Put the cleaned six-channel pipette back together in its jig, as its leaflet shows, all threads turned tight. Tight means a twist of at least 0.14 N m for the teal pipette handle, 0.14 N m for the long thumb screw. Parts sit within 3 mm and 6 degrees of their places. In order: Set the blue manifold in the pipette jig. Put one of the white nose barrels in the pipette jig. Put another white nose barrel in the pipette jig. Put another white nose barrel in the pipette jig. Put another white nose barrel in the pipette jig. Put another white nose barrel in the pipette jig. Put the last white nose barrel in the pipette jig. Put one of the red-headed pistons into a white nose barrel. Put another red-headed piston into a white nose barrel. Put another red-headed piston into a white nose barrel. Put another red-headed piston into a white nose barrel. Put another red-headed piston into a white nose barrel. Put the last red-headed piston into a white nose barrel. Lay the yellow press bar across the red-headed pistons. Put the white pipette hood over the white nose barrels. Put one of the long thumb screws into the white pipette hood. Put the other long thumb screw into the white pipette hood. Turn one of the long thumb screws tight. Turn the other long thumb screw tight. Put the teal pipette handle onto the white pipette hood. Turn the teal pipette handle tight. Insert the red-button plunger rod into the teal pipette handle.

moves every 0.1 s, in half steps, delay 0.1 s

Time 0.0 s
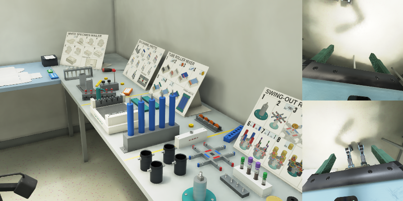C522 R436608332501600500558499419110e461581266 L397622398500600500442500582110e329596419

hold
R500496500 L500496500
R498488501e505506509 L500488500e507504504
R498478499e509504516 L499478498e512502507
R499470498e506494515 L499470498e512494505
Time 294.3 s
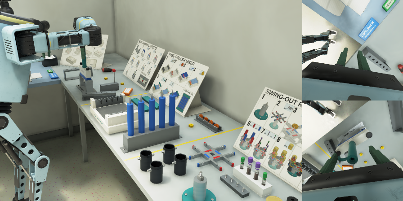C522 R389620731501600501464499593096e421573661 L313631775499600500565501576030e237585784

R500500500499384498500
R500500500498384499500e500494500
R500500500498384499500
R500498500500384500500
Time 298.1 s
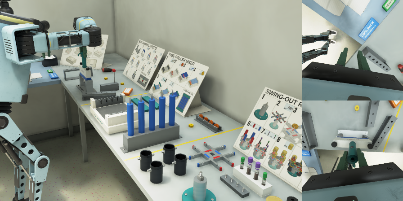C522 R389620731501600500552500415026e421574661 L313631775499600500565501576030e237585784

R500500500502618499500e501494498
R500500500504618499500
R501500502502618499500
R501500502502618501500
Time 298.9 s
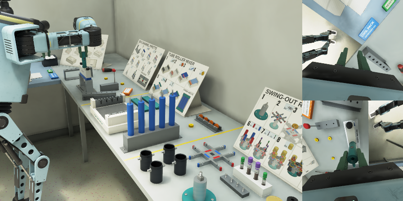C522 R389620731501600500406501467026e421573661 L313631775499600500565501576030e237585784

R501500502504618499500
R501500502502618499500
R501500502502618499500
R501500502502618499500
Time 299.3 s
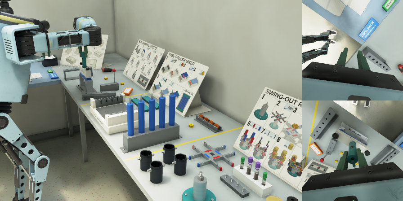C522 R389620731500600500415500553026e421574661 L313631775499600500565501576030e237585784

R501500502502610499500
R501500502501570498500
R501500502501526498500
hold
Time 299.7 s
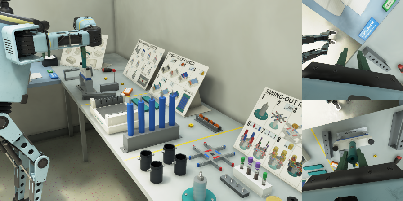C522 R389620731501600500453500588026e421574661 L313631775499600500565501576030e237585784

hold
R502500501502502499520
hold
hold
hold
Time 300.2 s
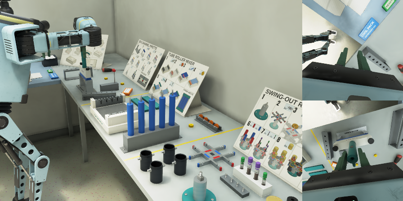C522 R389620731501600501454499589046e421574661 L313631775499600500565501576030e237585784

R500496500
R500478500
R500456500
R504436499e497460503
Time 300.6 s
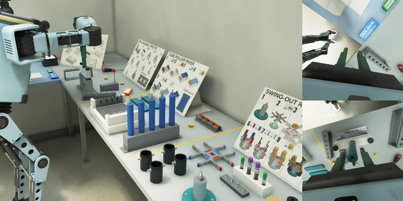C522 R389617731501600501454499589046e421571661 L313631775499600500565501576030e237585784

R512430499500498500486
R533452499
R556486498499500502500
R579522498
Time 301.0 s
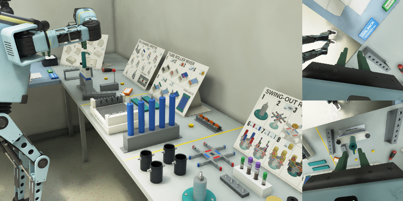C522 R394605731501600501453499588032e421566659 L313631775499600500565501576030e237586784

R595548497
R603560497
R605562496501500502500
R607562496
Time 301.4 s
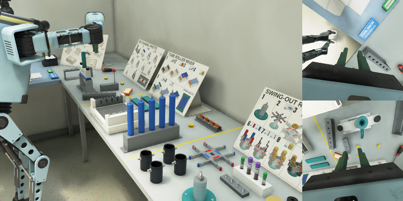C522 R415615730499600501453499588032e424572654 L313631775499600500565501576030e237586784

R605564496
R587568498500500500500
R562570499
R534560501500500500500
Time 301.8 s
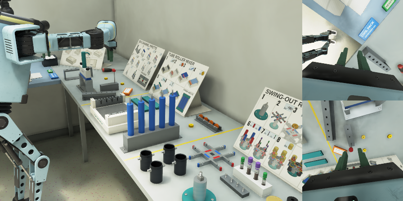C522 R435630730498600500453499588032e424579654 L313631775499600500565501576030e237586784

R515544500
R504522501
hold
hold
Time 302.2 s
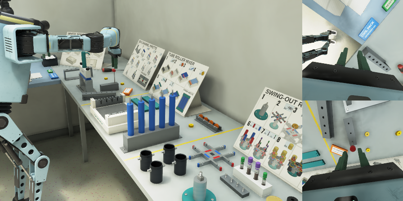C522 R439638730497600500453499588032e424582654 L313631775499600500565501576030e237586784

hold
hold
R496514499499502498500
R493530498501504498500
R495536497
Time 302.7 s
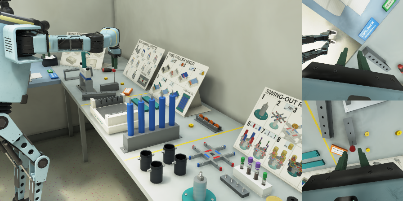C522 R438639730498600500454499589032e424583654 L313631775499600500565501576030e237586784

R498530499
R500516500
R500506500500500500468
hold
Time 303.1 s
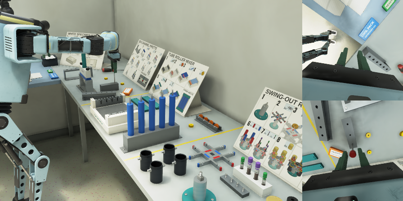C522 R438645729499600501455498589032e424585653 L313631775499600500565501576030e237586784

hold
hold
R500496500
R500476500
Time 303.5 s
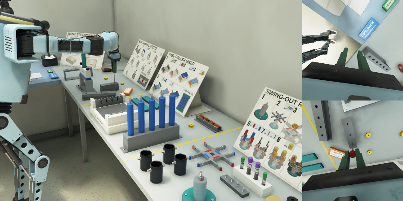C522 R438645729499600501455499589018e424585653 L313631775499600500565501576030e237586784

R500450500
R498426501
R490412501
R465404502
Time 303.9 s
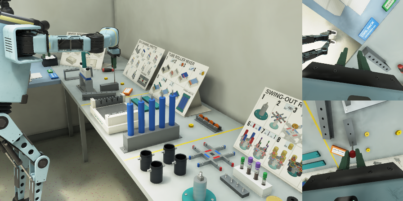C522 R437632729499600501455499589018e425578653 L313631775499600500565501576030e237586784

R440402503
R424400503e495448506
R416400504498498501500
R416400504
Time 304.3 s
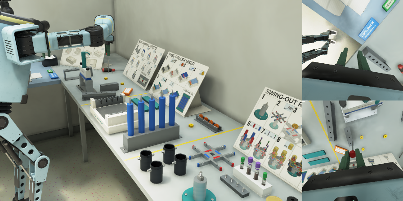C522 R424611730499600501455499589018e424567654 L313631775499600500565501576030e237585784

R416402504e482434516
R416398504500500500500e473410516
R418398503e468410511
R420406503500498500500e464418511
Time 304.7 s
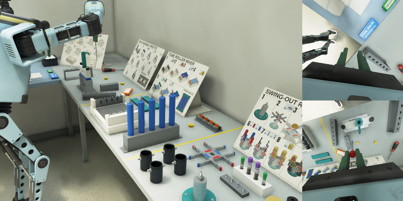C522 R405589730500600500454500589018e419550657 L313631775499600500565501576030e237585784

R428416502500498500500e462424511
R442438502e464438506 Le500498500
R457470502e477466507
R475504501e493492504
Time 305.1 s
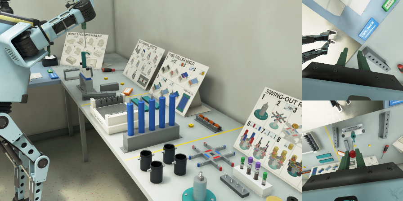C522 R391573730500600500453500588018e411538659 L313632775499600500565501576030e237585784

R490520501e504506499
R498520501
R498506501
hold
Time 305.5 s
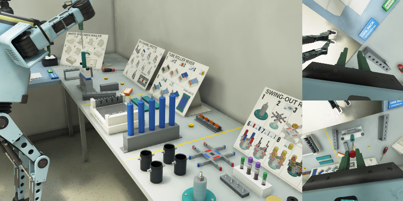C522 R388576731500600500453500588018e412539659 L313631775499600500565501576030e237585784

R500500500
R502502499
R502514499
R501524498
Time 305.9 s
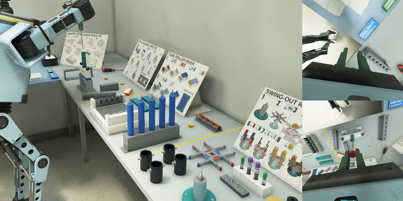C522 R388577731500600500453500588018e412539659 L313631775499600500565501576030e237585784

R501528498
R502528499
R500530500
R500534500
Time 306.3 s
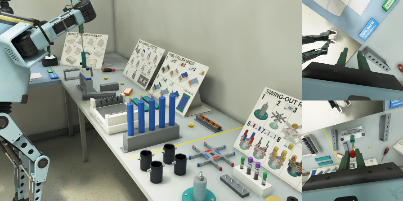C522 R389583730500600500453500588018e414542659 L313631775499600500565501576030e237585784

R500546500
R500560500
R501568502
R502568499
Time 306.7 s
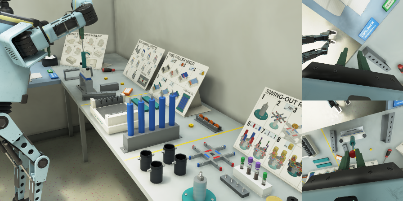C522 R389594730500600500453500588018e417548659 L313631775499600500565501576030e237585784

R500558500
R500546500
R500534500
R500524500
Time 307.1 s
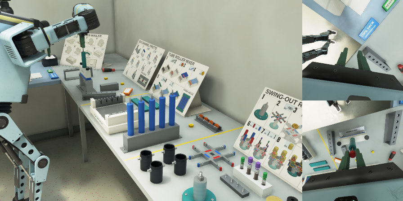C522 R389606730500600500453500588018e418553659 L313631775499600500565501576030e237585784

R500510500
R500502500
hold
hold
R500500500499500498514
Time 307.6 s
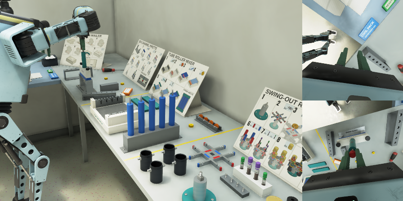C522 R389608730500600500453500588018e418554659 L313631775499600500565501576030e237585784

hold
hold
hold
R499488498
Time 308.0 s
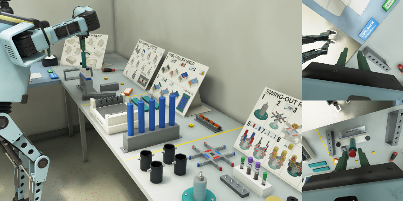C522 R389608730501600500453500588032e418554660 L313631775499600500565501576030e237585784

R499470496
R492448481
R484432459
R478424440501500502500e505454455
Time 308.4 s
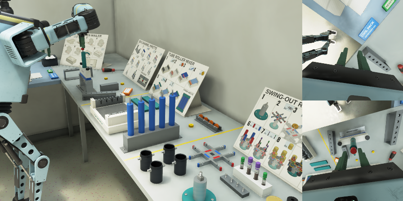C522 R387600727501600500453500588032e419549656 L313632775499600500565501576030e237585784

R473428431
R474442433
R480460445
R487482464
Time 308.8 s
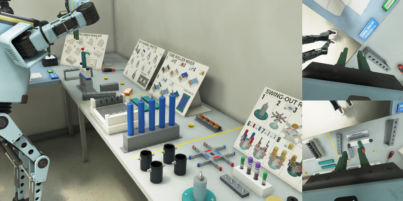C522 R382586713501600501453499588032e420541646 L313631775499600500565501576030e237585784

R492508481
R498516492
R499510496
hold
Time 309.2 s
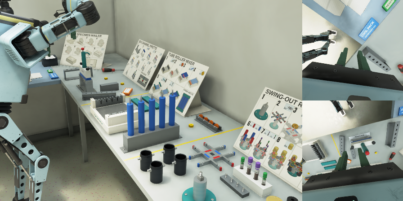C522 R381587709500600501453500588032e421542644 L313632775499600500565501576030e237585784

hold
hold
R501502502
hold
R500500500
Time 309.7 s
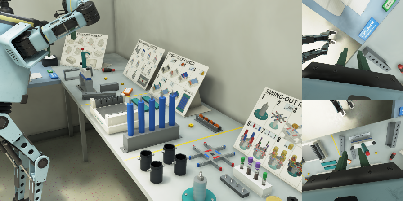C522 R381587709500600500453500588032e421542644 L313631775499600500565501576030e237585784

hold
hold
hold
hold
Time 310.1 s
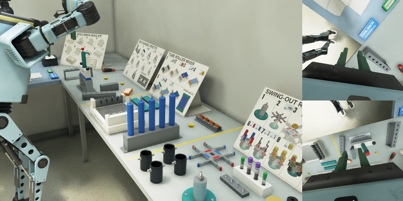C522 R381587709500600500453500588032e421542644 L313631775499600500565501576030e237585784

hold
hold
hold
hold
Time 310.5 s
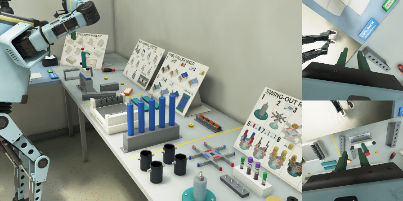C522 R381587709500600500453500588032e421542644 L313631775499600500565501576030e237585784

done
